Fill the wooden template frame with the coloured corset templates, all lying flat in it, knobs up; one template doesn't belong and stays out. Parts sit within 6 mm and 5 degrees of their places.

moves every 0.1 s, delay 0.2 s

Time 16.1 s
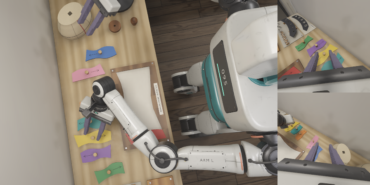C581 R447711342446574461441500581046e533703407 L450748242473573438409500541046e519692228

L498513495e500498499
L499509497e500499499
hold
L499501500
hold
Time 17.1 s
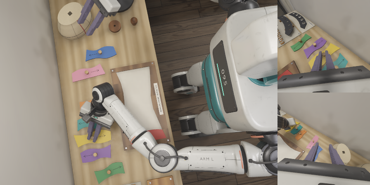C581 R447711342446574461441500581046e533703407 L449755239473573438409500541014e518691228

hold
L500495501500501500500
L499488501500502500500
L497476503500505500500
L496466505500509500500
L495463506500514500500
L495466507500517500500
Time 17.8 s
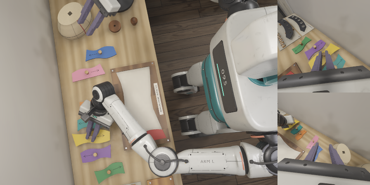C581 R447711342446574461441500581046e533703407 L448748240469573440411500546014e518688225

L496472508500519500500
L496478508500520501500
L496483508500519501500
L497486508500519500500
L498487508500519500500
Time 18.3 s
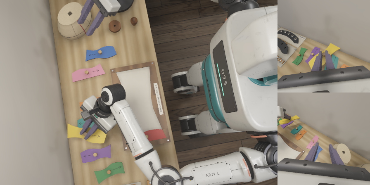C581 R447711342446574460441500581046e533703407 L446732244450573454432499573014e519678212

L498489508500519500500
L498489508500519500500
L498490508500520500500
L499491508501520500500
L500491508501519500500
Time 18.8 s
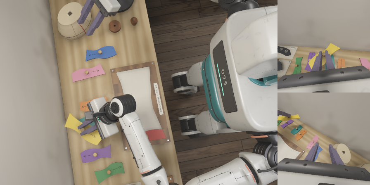C581 R447711342446574460441500581046e533703407 L445725248436573475463499593014e522674200

L500491509500519501500
L500493509500520501500
L500493508500520500500
L501493507501519500500e511496483
L501494507501519500500e511496483
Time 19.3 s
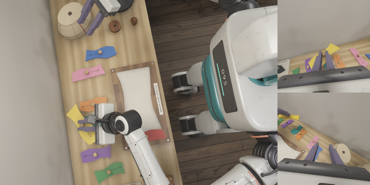C581 R447711342446574460441500581046e533703407 L445721253431572500499499600014e528673189

L502496507500519500500e511498485
L504497507500520500500e510500486
L506497507500520500500e510501487
L507498506501519500500e510502488
L509500505501519500500e510502489
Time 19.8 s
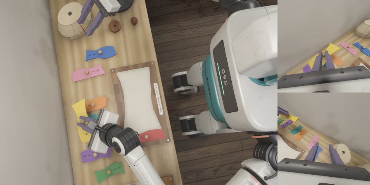C581 R447711342446574461441500581046e533703407 L447718257437572528539498592014e536671179

L511502503500520501500
L514504503500520501500
L517506503500520500500
L518507502500520500500
L520508501500520500500
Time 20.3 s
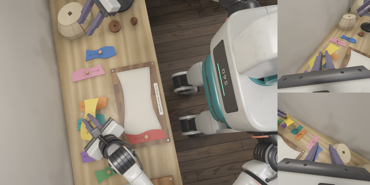C581 R447711342446574460441500581046e533702407 L453720259451572550569498572014e541674174

L523510500500520500500
L525512499500520500500
L525512499500520500500
L526512498500520500500
L527514497500520500500
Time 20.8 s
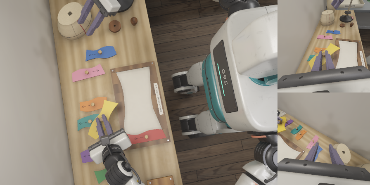C581 R447711342446574461441500581046e533702407 L466725259472571565591498542014e545680171

L527514497500519500500
L528514496500519499500
L528515495500520499500
L529516494500520500500
L529516494500520500500
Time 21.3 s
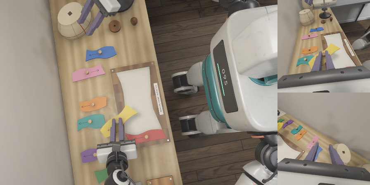C581 R447711342446574461441500581046e533702407 L479732257495571570599497510014e546685170

L530518493500519500500
L530520494500519499500
L529522494499519499500
L524522496499515500500
L518521497500511500500
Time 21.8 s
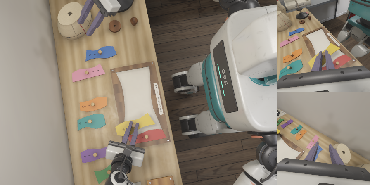C581 R447711342446574461441500581046e533702407 L497743254524571567595496470014e546691172

L511516499500507500500
L505510500
L502504500
L501501500500500500500
hold
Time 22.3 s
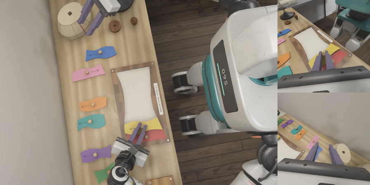C581 R447711342446574461441500581046e533702407 L503750253531571563591497459014e546693173

hold
L499502501500500499500
L499505502
L499505501
L499504500
L499502500
L499501500
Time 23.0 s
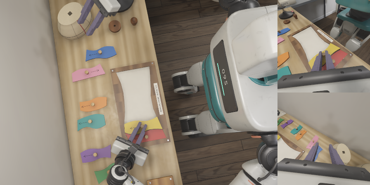C581 R447711342446574461441500581046e533702407 L502752253532571563591496459014e546694174

L499501500499500501500
L499502500499500503500
L500503500499500504500
L500503499500500504500
L500502499
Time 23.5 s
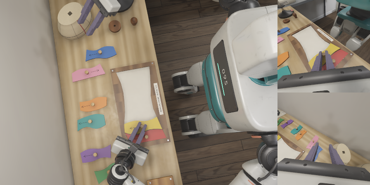C581 R447711342446574461441500581046e533702407 L502753254530572562591498459014e547694173

L500501499
L500501499
hold
hold
L500501499500499500518
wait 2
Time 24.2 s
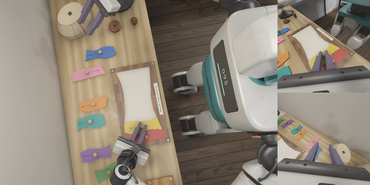C581 R447711342446574461441500581046e533702407 L502754253528573563591500459014e548695173

hold
hold
hold
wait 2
L500494500e498494498
L499487501
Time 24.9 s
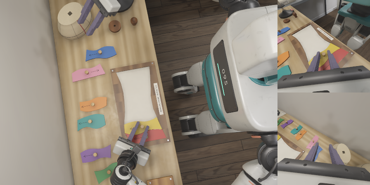C581 R447711342446574461441500581046e533702407 L502754253527573563592500460032e548695172

L497477506500499500500
L493472514500497500514
L486477526500493500500
L479486537500489500500
L476494543500487500500
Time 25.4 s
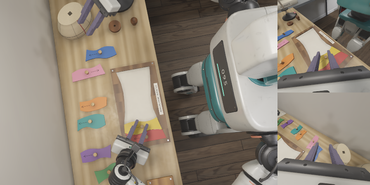C581 R447711342446574461441500581046e533703407 L500744257525573564593500463032e545690173

L475498544501487500500
L474500544501487500500
L474500544501486500500
L474500544501486500500e481497524
L474500543501487501500
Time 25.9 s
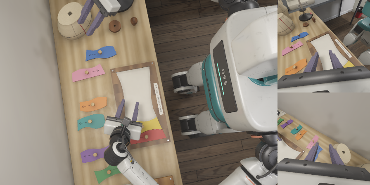C581 R447711342446574461441500581046e533703407 L487742281510573568599500486046e534691185

L474500543500487501500
L475501543500486500500
L474502543501486501500
L474504543501486501500
L474506542500486501500
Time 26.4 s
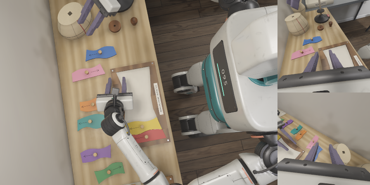C581 R447711342446574461441500581046e533703407 L475742302495572569600499508046e526689198

L474508542500487501500
L477509538500488501500
L480508532500489501500
L485505522501492501500
L491503513501495501500
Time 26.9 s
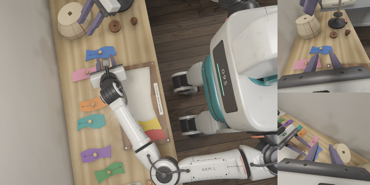C581 R447711342446574461441500581046e533703407 L460745327477572566594500533046e518688223

L496503505
hold
hold
L499500499
hold
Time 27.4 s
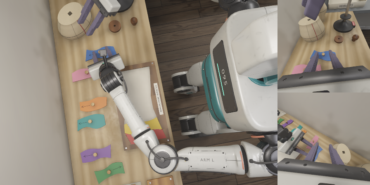C581 R447711342446574461441500581046e533703407 L457747332472571565592500539046e518689227

L499501500
L498507503
L496512505500500499500
L496515506
L496516505499499500488
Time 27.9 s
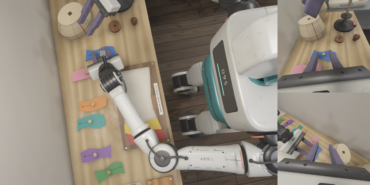C581 R447711342446574461441500581046e533703407 L456749333473571565592500539046e518690228

L497513504
L498509503
L499505501
hold
hold
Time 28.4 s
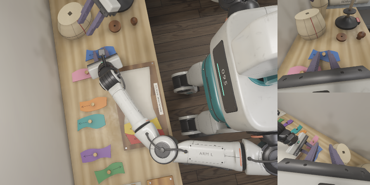C581 R447711342446574461441500581046e533703407 L454755335472572564592500540034e519694234

L500500500500500500466
hold
hold
hold
hold
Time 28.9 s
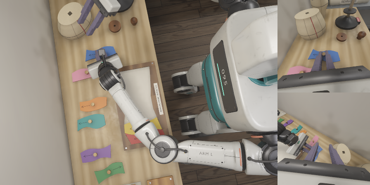C581 R447711342446574461441500581046e533703407 L454755335472572564592500540014e519694234

hold
L500493500
L500485499
L503475494
L509469487
L516474474501500499500
L523484464
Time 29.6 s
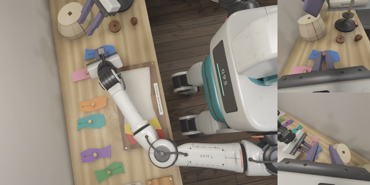C581 R447711342446574460441500581046e533703407 L456746332472572564592500540014e518688228

L526493458501501499500
L528498456500501498500e512493450
L529500456
L529501456500501498500
L528501456
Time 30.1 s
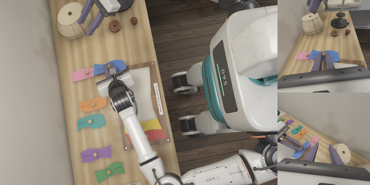C581 R447711342446574460441500581046e533703407 L470741310473572564592498540014e523683201

L528501455500501498500
L528501456500501498500
L529502456
L529504456500500498500e536497463
L528507456e538496466
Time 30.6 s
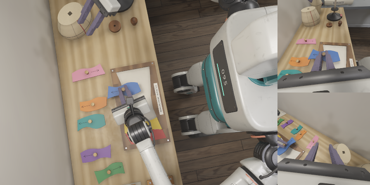C581 R447711342446574460441500581046e533703407 L484741288475572565592496539014e535683181

L524512460501501498500
L521517466
L515516476
L509514486
L505510494
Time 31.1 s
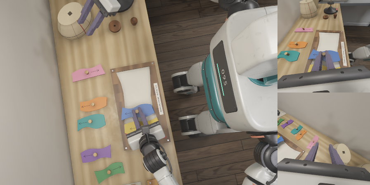C581 R447711342446574460441500581046e533703407 L497747267477572566592494539014e555683164

L501506498
hold
L500501500
hold
hold
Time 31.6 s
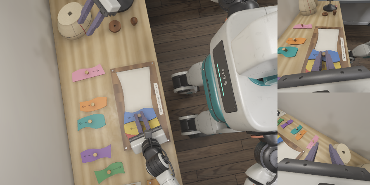C581 R447711342446574461441500581046e533703407 L499751265477572566592494539014e558684162

L501500500
L502501500500500499500
L501503500
L500504500
L500504500
L499503500
hold
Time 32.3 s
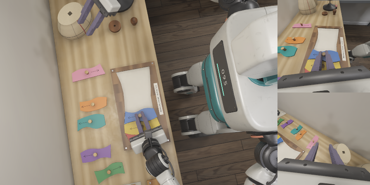C581 R447711342446574461441500581046e533703407 L499752265478572566592493539014e558685163

L499501500
L499501500499500502500
L500502500499500503500
L500502500500500504500
L501503500500500503500
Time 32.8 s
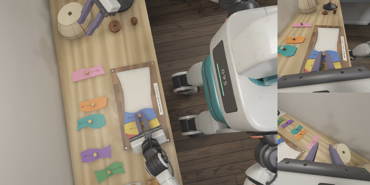C581 R447711342446574461441500581046e533703407 L499753265477572565592494539014e558685163

L501502499499500502500
hold
L500501499500500500500
hold
hold
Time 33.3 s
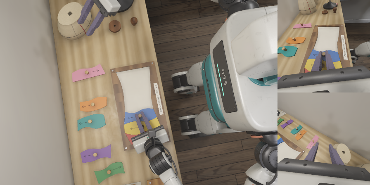C581 R447711342446574461441500581046e533703407 L499754265474572565592499539014e559686162

hold
L501501500500500500518
hold
hold
hold
hold
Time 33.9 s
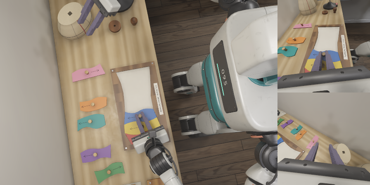C581 R447711342446574461441500581046e533703407 L499754264473571565592500539014e560686162

hold
hold
hold
R499502498500502500500 L499494500
R499504495500506500500 L499486499
R498508491500511500500 L495475497500499500500
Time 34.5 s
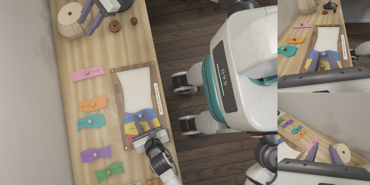C581 R447711342446574461442500581046e533703407 L499754264473571565592499539032e560685162

R497511488500515500500 L489468493500498500514e501483497
R497513486500517500500 L479470486500497500500e499484499
R497514485500517500500 L470476480500496500500
R496514485500517500500 L466482477500495500500
R496513485500518500500 L464487476499494500500
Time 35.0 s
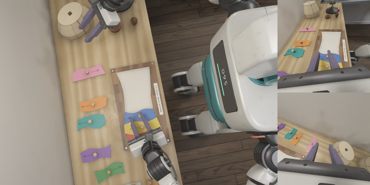C581 R446715337439574473460500592046e529707402 L494741261471571564591499541045e560680161

R497513485500518500500 L464489476499494500500
R498513485500518500500e485506475 L464489477500495500500
R498514486500518500500e484500477 L468490478500495500500
R498514486500518500500e483497477 L472491481499495501500
R498513485499518500500e483496475 L481494487
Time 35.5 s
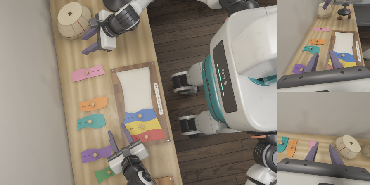C581 R444723329433574495492500600046e521712388 L475734248466572560587499550046e557678162

R499513485499518500500e483495473 L488496492500498500500
R499514485500517500500e484495471 L494499496
R499514485500517500500e486494470 L498500499
R499515486500518500500e487493469
R500516486500518500500e488493468
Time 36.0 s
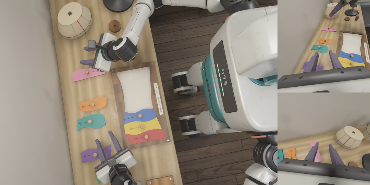C581 R443730321435574517526500596046e512710374 L465731242463572558584499554046e555677164

R500519485500517500500e490493468
R500521484500517500500e491490468
R500520486499516500500e493490470
R500517488499513500500e495492474
R501512491499509500500e497494482
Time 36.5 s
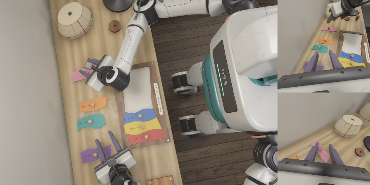C581 R443740313445574539557500582046e505705356 L465731242463572558584500555046e555677164

R500507495500505500500e498496489
hold
R500501499
R500500500499500500500
R500500500
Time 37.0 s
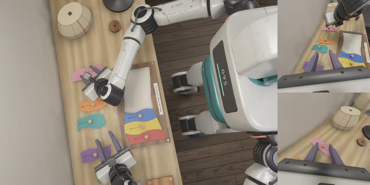C581 R443746309451574547569500572046e504702347 L465731242463572558584500555046e555677164

R500501501
R497507502e499497502
R494514505e498495504
R492518507e497493505
R493518506500500499488e498495504
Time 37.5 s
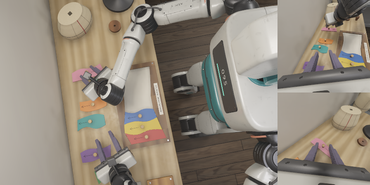C581 R442748309451574546569500572046e504701348 L465731242462572558584500555046e555677164

R495514504e499497503
R497510502e500498503
R499505501e499497501
Re500499501
hold
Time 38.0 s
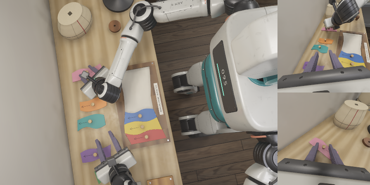C581 R440756312452574546569500572034e503699349 L465731242463572558584500555046e555677164

R500500500500500500466
hold
hold
hold
hold
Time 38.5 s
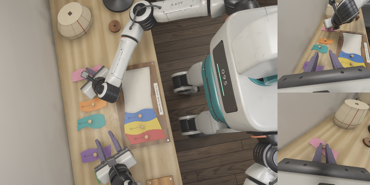C581 R439756312452574546569500572014e503700349 L465731242463572558584500555046e555677164

hold
R500494500e498493503
R500486500500499500500e494483504
R501475500500497500500e492474508
R503469500500495500500e492470512
R505474499500490500500e494470519
R506484499500485500500e497475524
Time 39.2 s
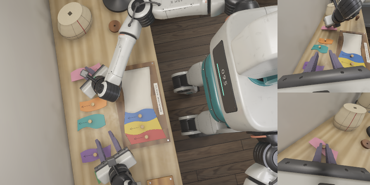C581 R440748312450574545567501574014e500690352 L465731242463572558584500555046e555677164

R507493499500482500500e500481527
R508498498500481500500e502487526
R509500497500481500500e504493526
R509500497500482500500e506497528
R508500498500482500500
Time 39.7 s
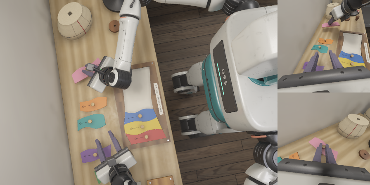C581 R443742311438574527541501591014e500681367 L465731242463572558584499555046e555677164

R509500497500481500500
R509500497500481500500
R509500497500481500500
R509500497499481500500
R510500497499481500500
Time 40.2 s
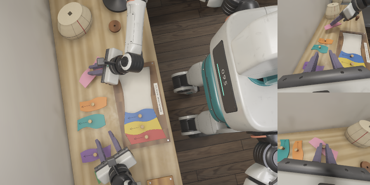C581 R448742309432574506510501599014e504680378 L465731242463572558584499555046e555677164

R511500498500481500500
R511500497500481500500
R511500497499482500500
R511500498499482500500
R511500498500481500500
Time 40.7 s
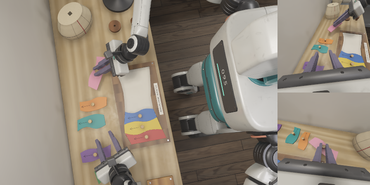C581 R453742308435573481474501597014e511678393 L465731242463572558584499555046e555677164

R512500497500481500500
R512500498500481500500
R512500498500481500500
R512500498500481499500
R513500498500481499500
